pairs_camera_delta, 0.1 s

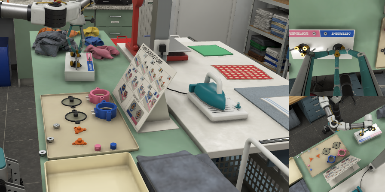R -368 -251 2007, -7 92 39, -34 35 -88, 15, tips 0 -14 199, 13 7 199, -12 7 200. Base. Camera 752, 7 -91 -40

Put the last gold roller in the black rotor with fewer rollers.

position x=-2 y=+22 z=+23 rotation rx=+0.5 ry=+0.2 rz=-0.3 grip=-15 thumb thumb_x=+0 thumb_y=+4 thumb_z=-1 index index_x=-6 index_y=-4 index_z=-2 middle middle_x=+7 middle_y=-4 middle_z=-2 | base forward=+0 left=+0 turn_left=+0.0
